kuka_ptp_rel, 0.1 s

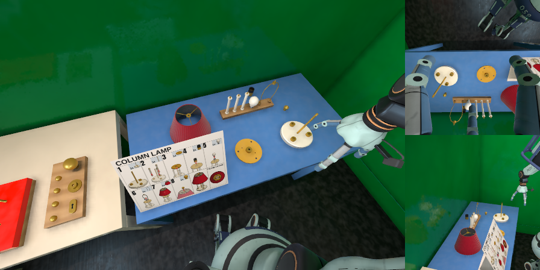R joints 19 -2 123 3 52 -111, 326 -116 340, 0 0 -100, 0 100 0, 142, tips 0 -82 147, 71 41 147, -71 41 147. Torso joints 280. Base. Head 13 61. Camera 37 223 793, 48 11 -87, 23 -97 0

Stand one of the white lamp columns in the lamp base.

PTP_REL {A1 0.07, A2 0.25, A3 -0.23, A4 0.03, A5 0.05, A6 -0.09}
SET_base({forward 13.4, left -6.3, turn_left 3.46})
